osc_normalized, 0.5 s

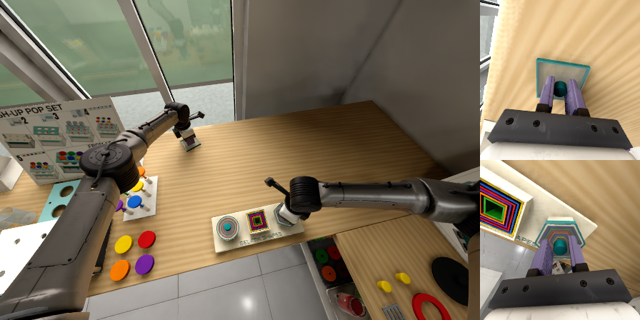R 391 -142 68, 0 0 -100, 86 -50 0, 29. L 708 302 24, 0 -1 -100, -75 -66 0, 21. Base. Camera 229 7 629, 54 5 -84, 10 -100 0

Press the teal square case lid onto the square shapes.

[0.023, -0.207, 0.202, 0.000, 0.000, 0.000, 0.38, -0.072, -0.071, 0.313, 0.000, 0.000, -0.028, 0.59, 0.000, 0.000, 0.000]
